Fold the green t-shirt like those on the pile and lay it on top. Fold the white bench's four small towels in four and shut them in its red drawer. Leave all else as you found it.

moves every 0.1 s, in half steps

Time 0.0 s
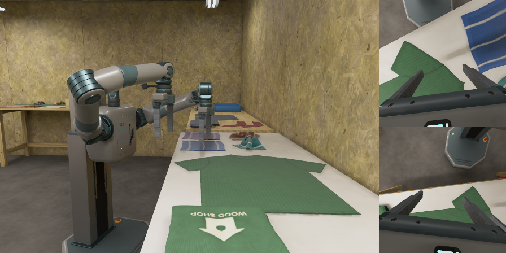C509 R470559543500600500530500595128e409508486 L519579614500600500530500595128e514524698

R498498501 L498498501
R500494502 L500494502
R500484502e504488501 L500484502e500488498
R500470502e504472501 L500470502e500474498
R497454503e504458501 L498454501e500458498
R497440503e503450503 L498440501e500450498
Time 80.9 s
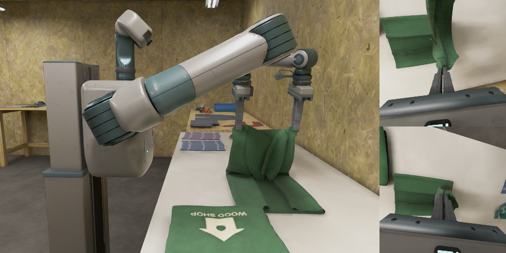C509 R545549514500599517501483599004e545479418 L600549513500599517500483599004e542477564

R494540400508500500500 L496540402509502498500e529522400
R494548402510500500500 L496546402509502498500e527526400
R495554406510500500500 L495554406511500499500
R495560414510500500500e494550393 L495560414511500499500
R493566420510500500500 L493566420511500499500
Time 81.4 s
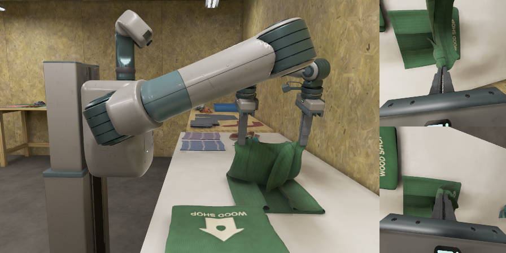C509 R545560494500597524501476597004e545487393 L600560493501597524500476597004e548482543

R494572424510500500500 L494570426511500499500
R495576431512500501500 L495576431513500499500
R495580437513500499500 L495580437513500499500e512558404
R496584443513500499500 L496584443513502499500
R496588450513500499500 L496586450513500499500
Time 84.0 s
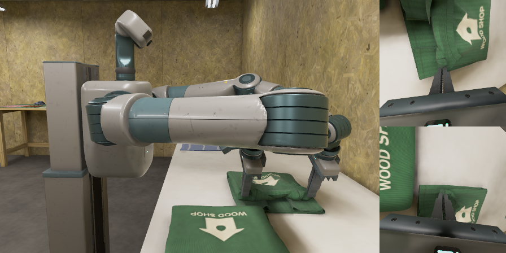C509 R545596471500591542501458591004e538518360 L600597471501591542501458591004e551509508

hold
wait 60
R499498504500500500510 L499496506500500500510
R498496508500500500524 L498494508500500500524
R499492514 L499490514
R499490514 L497490514
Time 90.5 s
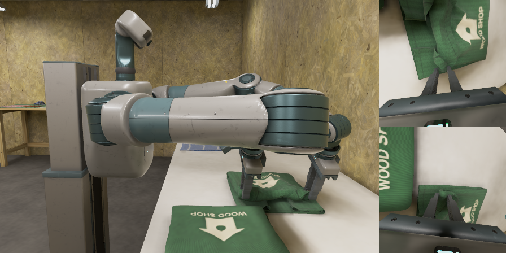C509 R545596472500591542501458591028e538518361 L600596471501591542501458591028e551509509

R497492495 L497490497
R497492472 L496492474
R495492455 L497490456
R497488448 L495488447
R497486448e462488453 L495486447
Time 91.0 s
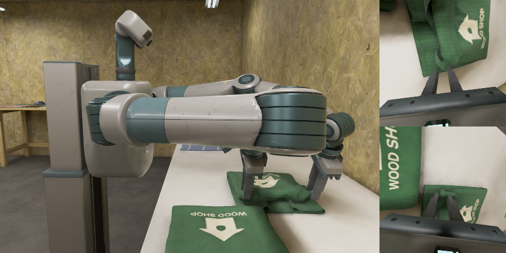C509 R544594466500591542501458591028e535518356 L600594466501591542501458591028e550510504

R498482452e462488453 L496484451
R496486468 L496486468
hold
hold
L500498502
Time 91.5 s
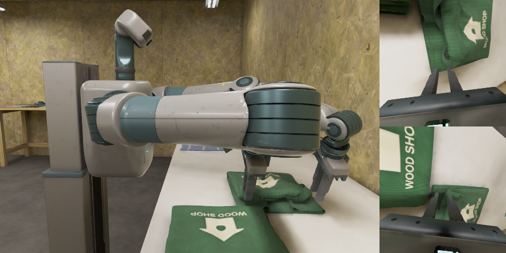C509 R544592460500591542501458591028e530516350 L599592459501591543501457590028e547512496

hold
L498498501
R498498500
hold
R501496504498500500497 L497496505498500500497
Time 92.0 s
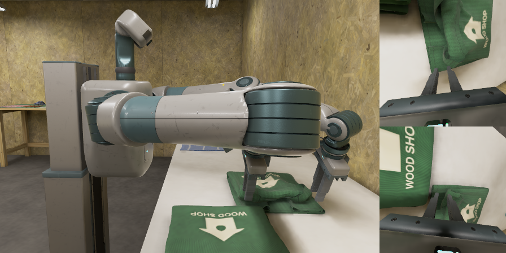C509 R544592460500591542501458591028e530516350 L600592459501591542501458591028e547512496

R508486518492500500500 L493486521492500500500
R515476539484500500495 L488474540484500500496
R521466563475500500500 L484464566475498500500
R522466584469500500496 L479464585469498500496
R517476597467500500500e579436664 L484474597465500501500e523448681
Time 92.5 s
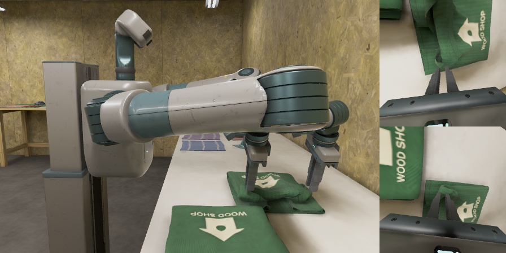C509 R548588468500595531501469595017e540508365 L598588468501595532500468595017e552502517

R509490603467500500497e570444680 L490488605464500503496e514468683
R504504606467500500500 L496502608466500504500
R503514604469500500500 L497514604468500502500
R500532589473500500500 L499532588473500501500
R500546568478500499500 L500546568477500500500
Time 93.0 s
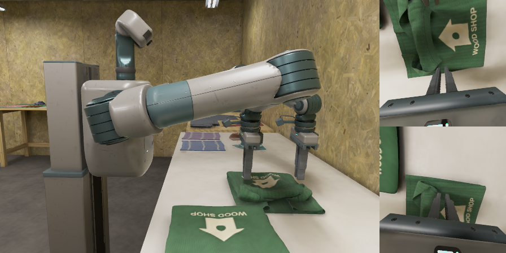C509 R549589490500600508501492600014e551500403 L597589489501600508501492600013e552499554

R498554543484500500500 L498554543483500502500
R499552520490500500500 L497552520489500501500e502538533
R499536496 L497536495
R498518475 L498518475
R497506456e497500462 L497504456
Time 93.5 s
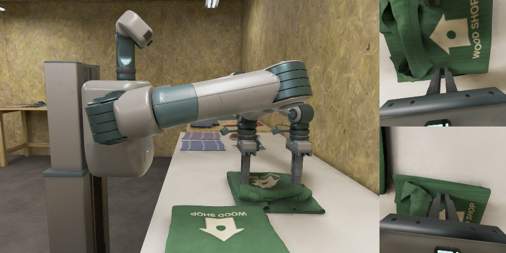C509 R549598494500600499501501600014e553504414 L597598494500600500501500600013e552505562

R495502445 L496500443
R495500439 L495500437
R497498437 L496500435
R498498435 L496500435
R496498435 L496498435e507508438
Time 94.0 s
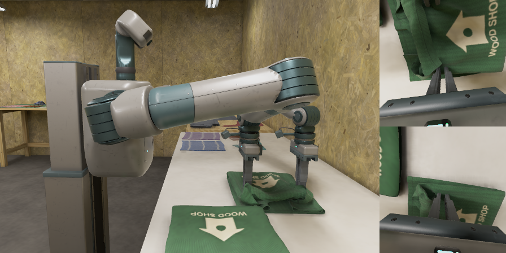C509 R549599482500600500501500600014e552503402 L596599481500600500501500600013e555507551

R495498437 L496496435e505506437
R495498437 L496496435e503506439
R496498435 L496498435
R496498433 L496498433
R496498433e477494435 L497498431
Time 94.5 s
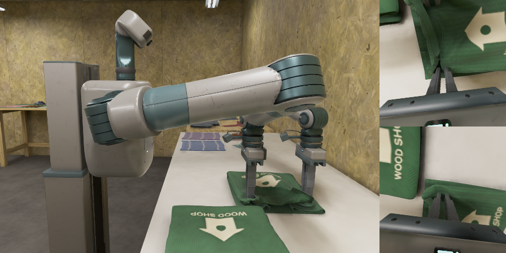C509 R549599468500600500501500600014e549503388 L596599467500600500501500600013e555508539

R496498433 L495496431
R495496439 L495496437
R496490450 L497490448
R497474462 L497474462
R499458473 L499458473
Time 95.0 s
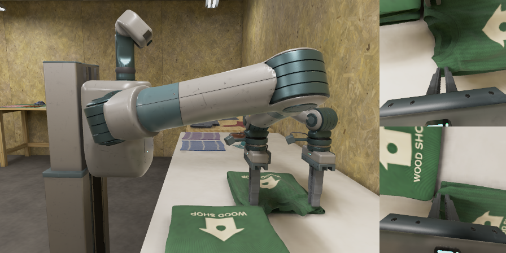C509 R549597456500600500501500600014e544502376 L596597454500600500501500600013e555510527

R498452485 L498452485e492474482
R498456493 L498456493e495478488
R497470497 L496470499
hold
L498494501
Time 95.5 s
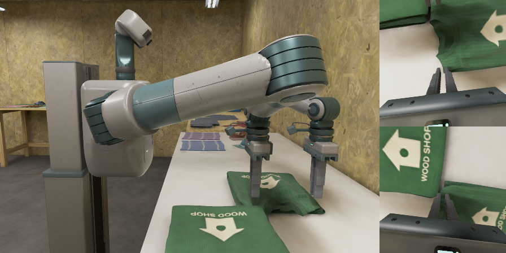C509 R548590453500600500501500600014e541497373 L596590452500600500501500600013e554505525

hold
hold
hold
hold
R496492524500500500503 L500490525498500500504
R494484548498500500509 L502484550498500500509
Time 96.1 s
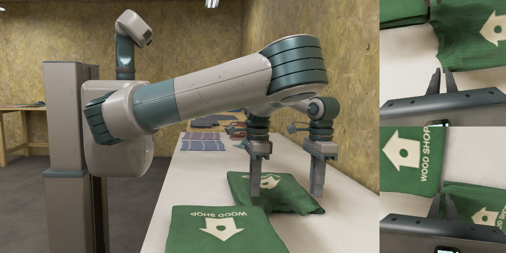C509 R548589455500600500501500600023e541497374 L596589453500600500501500600022e554505526

R493476579 L507476580
R491474601496500499505e532478603 L506474600496500501506e504480592
R491476609496500501500e533478615 L508474609
R490480613496500501504e530482621 L507478613496500501504
R491484611496500501500 L507484613
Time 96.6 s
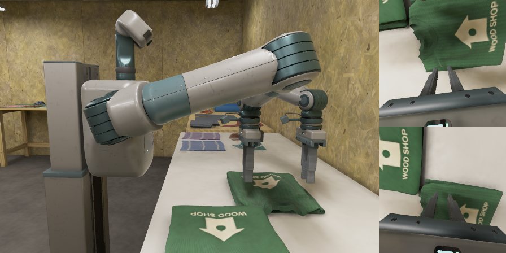C509 R547585473500600497501503600032e547492394 L597585472500600497501503600032e554500545

R491488611496500499505 L507488613496500501504
R491492611496500499500 L507492613
R491496611496500499503 L507496613496500501504e481506600
R491502609 L505502611496500499500e478508596
R493508610496500499503 L505506611494500500503e477512593
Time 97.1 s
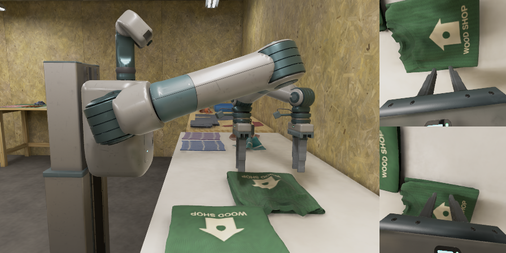C509 R545584499500600493501507600043e550492420 L599584499500600494501506600043e550500568

R493514610496500499500 L506514609
R495522610496500499503 L506522609494500500503
R496528608494500499500e488532623 L506530609494500500500
R497534604494500500500e483536619 L507532605494498500500
R497530588 L505530588
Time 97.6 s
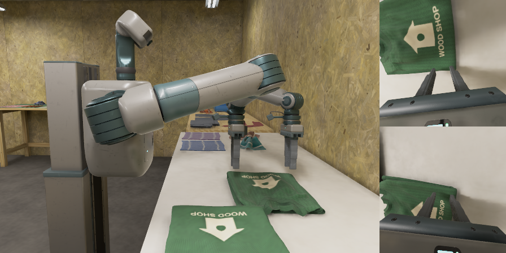C509 R544590523499599488501512599046e548498447 L600590522500599488500512599046e543505588

R497524563498500500500 L502524566498500500500
R498514534 L501512537
L499504514
hold
hold
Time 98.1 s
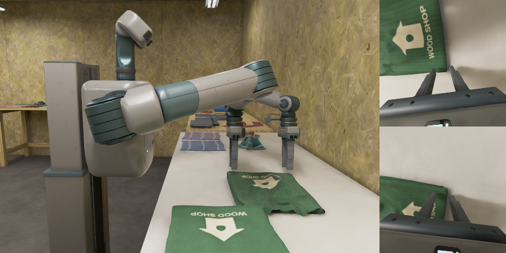C509 R544592529499599488501512599046e546501456 L601592529500599488501512599046e540508594

hold
hold
R497498497 L499498498
R497498495 L497496495
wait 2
L499498498
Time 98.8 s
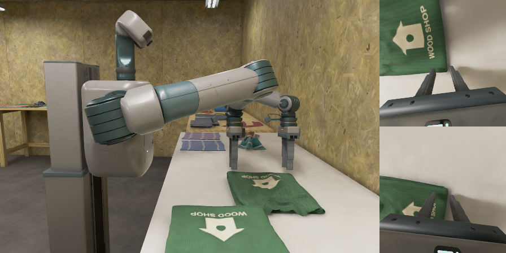C509 R544592529499599488501512599046e546501455 L601592528500599488501512599046e540508594

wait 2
R499506498 L499506498
R499514496 L497516495e503504495
R499526496 L497528495
R499534496 L496534493
R499540496 L496540493
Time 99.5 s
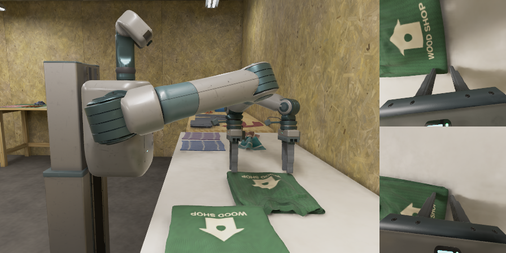C509 R544596528499599488501512599046e547503456 L600596528500599488501512599046e541509593

R499540496 L498540493
R499534496 L497532495
R499524496 L497524495
hold
R499506498
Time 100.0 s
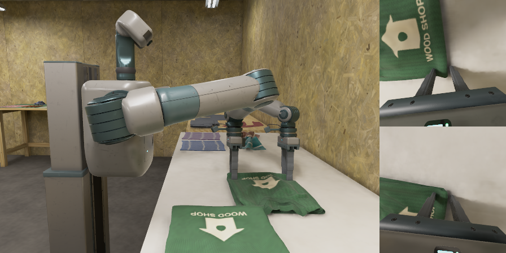C509 R544603528499599488501512599046e547507456 L600603527500599488501512599046e542513592

hold
hold
hold
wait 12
R500500494500500500494 L497500495500500500493
R499498489500500500486 L498500491500500500486
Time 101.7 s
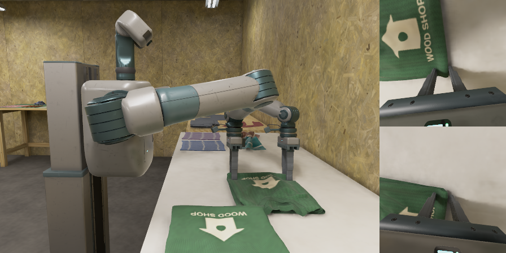C509 R544603527499599487501513599032e547508456 L600603526500599487501513599032e542513592

R499498487 L497500489
R499500489500500500490 L497500489500500500490
R499500487500500500490 L497498487500500500490
R499500487500500498490 L499500489500500500490
R499500487500500498490 L499500487500500500490
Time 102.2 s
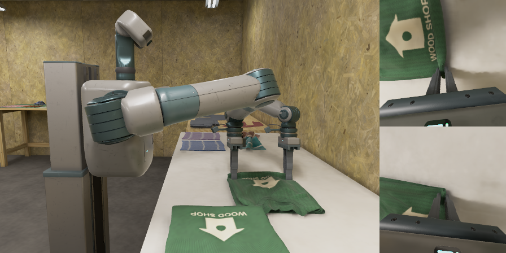C509 R544603526500599487501513599014e548507454 L600603524500599487501513599014e542513591

R497500487500500500493 L499500487500500500493
R498498485 L497500487
R498498485 L497498489
L498498491
hold
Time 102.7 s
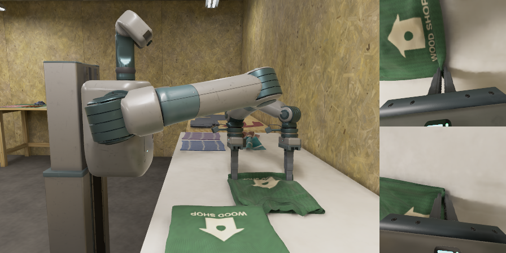C509 R544603523500599487501513599009e548506452 L600603523500599487501513599008e543513590

hold
L499500498
hold
R497500495 L497500495
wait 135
R499498498 L499496498
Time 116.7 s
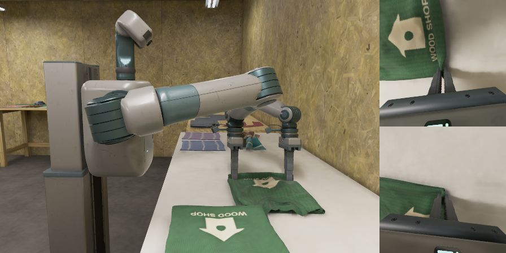C509 R544602523500599487501513599009e549506452 L600603522500599487501513599008e543513590

R497480495 L499480498
R498460491498500500500 L500458494498500500500e499480498
R497434487 L499432489e497466495
R496416483496500499500 L498414483496500499500e495460497
R497404479496500501500 L495404478496500501500e496460493
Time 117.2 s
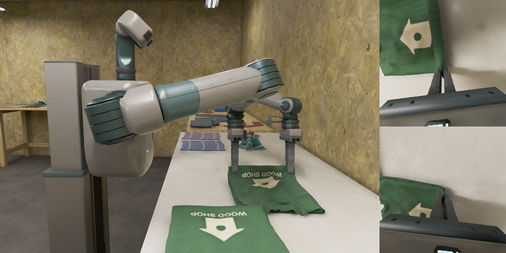C509 R544592521500599486501514599009e548500450 L600592520500599486501514599008e542508590

R496402474496500501500 L496402476496500501500e496460491
R497404470496500501500 L497404472e498460485
R496406466 L496406468498500500500e499460481
R496406460496500499500 L495406462498500500500e500458475
R492408457 L495406455496500499500
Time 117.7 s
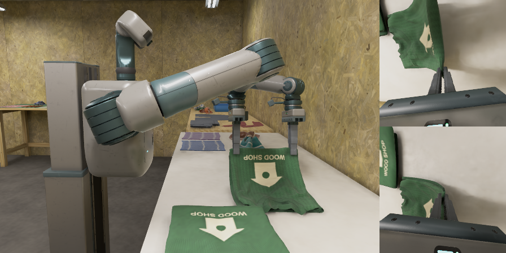C509 R544572515500599483501517599009e546488444 L600572514500599483501517599008e541498587

R491408452496500501500 L491408452
R492412451e484448455 L492410449498500501500
R493414447 L491412444498500501500
R492416442496500501500 L491414444
R490418440 L490418440496500499500e506462452
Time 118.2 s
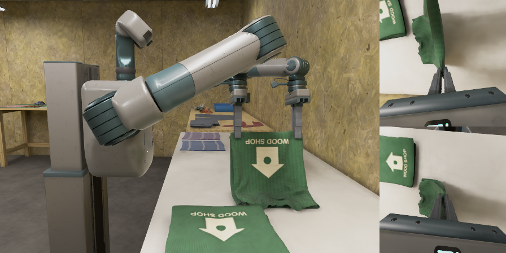C509 R543553504499598481501519598009e542476433 L599553503500598481501519598008e542490580

R490420440496500501500 L492420440e504462451
R491422436496500499500 L491420436496500501500e502464449
R490422434494500500500 L490422434496500501500
R491422430494500500500 L491422430494498500500
R489424427494500500500 L490424425
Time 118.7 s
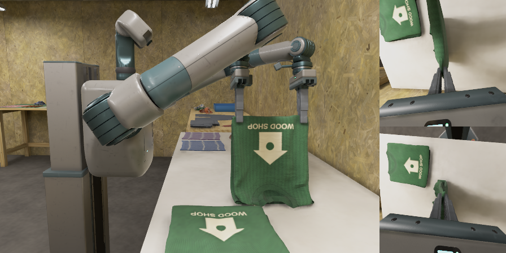C509 R542537490500598478501522598009e538467422 L598537490499598478500522598008e542481569

R490428423494500500500 L490426423494500499500
R489430421494500500500e474468440 L489430421494500499500
R490436417494500500500e466462438 L489436419494500500500
R488442417494500500500e453450439 L490442417494500500500
R488450415492500500500e455458439 L488450415492500500500
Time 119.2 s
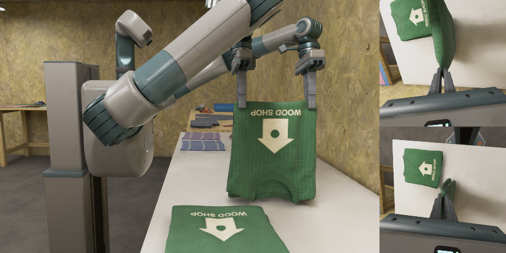C509 R540524473500597474501526597008e532459408 L596523473499597474500526597008e543476556

R488458415492500500500e451458442 L488458415
R488464415492500500500e451462442 L488464415492500498500
R489468413492500500500e453468439 L489468413492500498500
R489470411492500500500e447468439 L487470410492500500500
R488474408492500500500e448474437 L488472408492500500500
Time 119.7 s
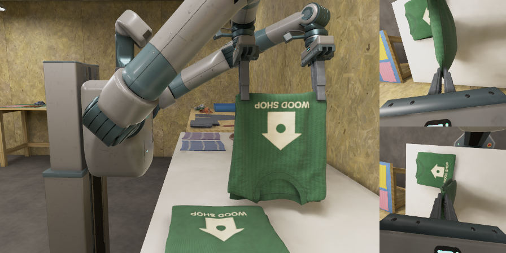C509 R539517455500595469500531595008e521450394 L595516454499595469501531595008e543473541

R488476406492500500500e448478437 L489476404492500500500
R487478404491500502500e443478438 L487478402492500500500
R487482402491500502500e448486437 L488482400492500500500
R487484402492500500500e456498435 L487486402490500500500
R490490417492500500500e471508441 L490490417
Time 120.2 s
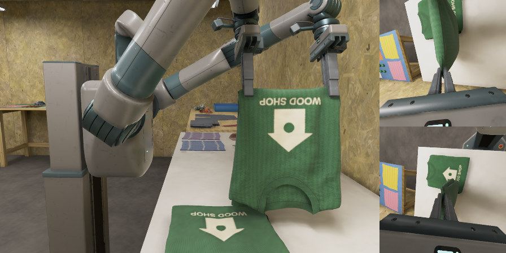C509 R537513434500594465500535594008e509446380 L593513433499593464501536593008e542474522

R491494436e482510456 L491494438494498499500
R495496464e494508476 L494496466
hold
hold
L497498503498500500500
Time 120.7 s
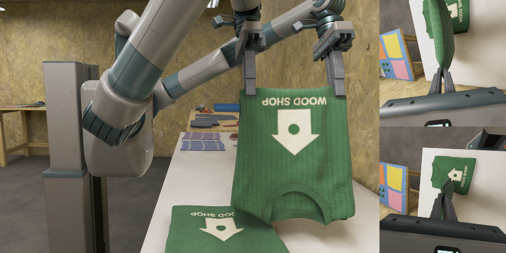C509 R536513427499593463500537593008e506447374 L593512427500593463500537593008e541474515

R497498503498500500500
hold
hold
hold
hold
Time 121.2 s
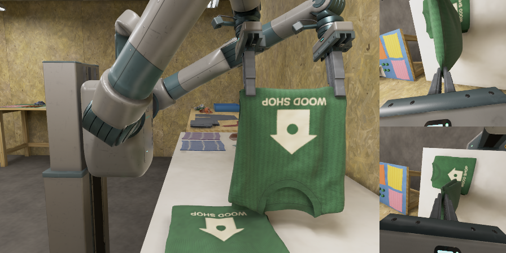C509 R536513427499593462500538593008e506447374 L592513427500593462500538593008e541474516

hold
hold
hold
hold
hold
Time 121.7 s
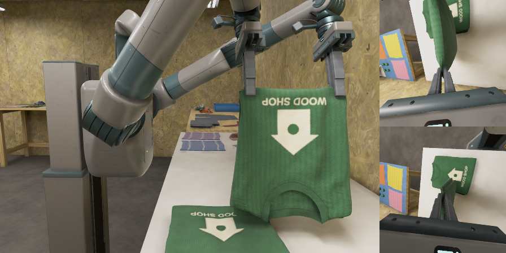C509 R536513427499593462500538593008e506447374 L592513427500593462500538593008e541474516

hold
hold
hold
hold
hold
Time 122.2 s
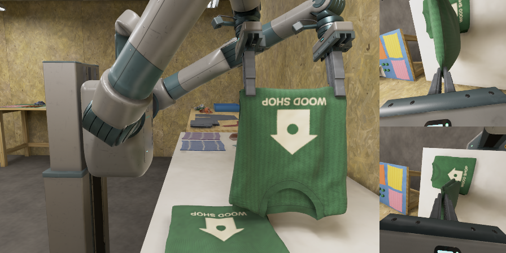C509 R536513427499593462500538593008e506447374 L592513427500593462500538593008e541474516

hold
hold
hold
hold
hold
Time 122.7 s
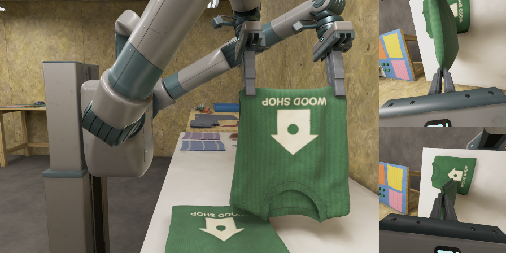C509 R536513427499593462500538593008e506447374 L592513427500593462500538593008e541474516

hold
hold
hold
hold
hold
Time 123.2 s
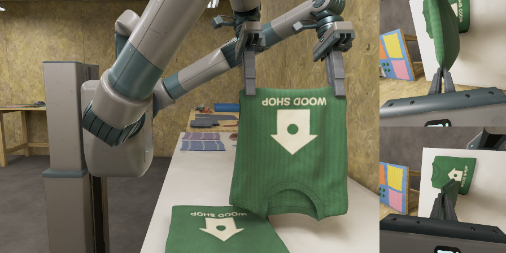C509 R536513427499593462500538593008e506447374 L592513427500593462500538593008e541474516

hold
B498497500
B493490500
B487480500
B481471500
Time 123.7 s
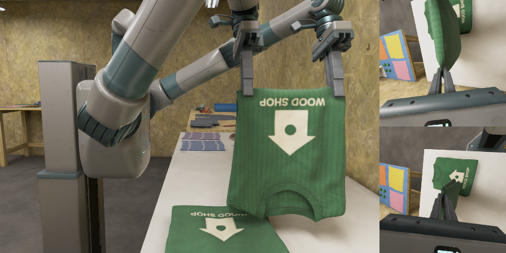C509 R534513424499592462500538592008e503447370 L590513424500592462500538592008e538474512

B475463499
B470457499
R497498497 B467452499
B465448500
B464446500
